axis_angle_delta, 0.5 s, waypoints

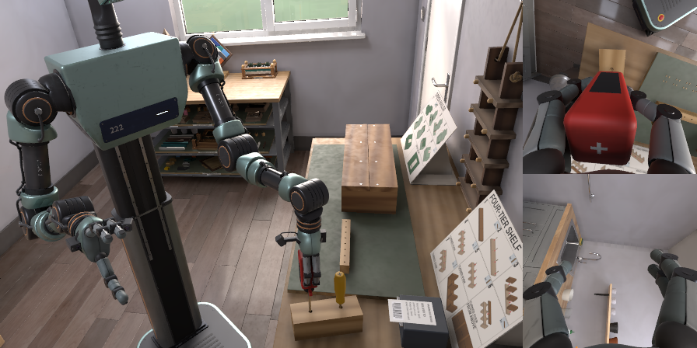R 585 -270 1313, 100 2 2, -2 17 98, 112, tips 0 -65 146, 12 65 147, -12 64 147. L 601 158 1010, 1 -7 -100, -81 58 -5, 35, tips 0 25 144, 12 -28 147, -12 -27 146. Base. Camera 1182 -370 1784, -70 50 -51, 62 77 -10

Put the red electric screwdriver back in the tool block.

right position: 0.0 0.0 0.0; rotation: -0.99 -0.15 -0.03 0.1; gripper: 11.2; thumb: 0.0 -0.1 0.0; index: 0.0 0.0 0.0; middle: 0.0 0.1 0.0
left position: 0.0 0.0 -0.4; rotation: -0.35 -0.93 0.07 0.1; gripper: 2.1; thumb: 0.0 -3.2 -1.5; index: 0.0 2.9 -1.0; middle: 0.0 2.9 -1.1
base: 0.0 0.0 0.0
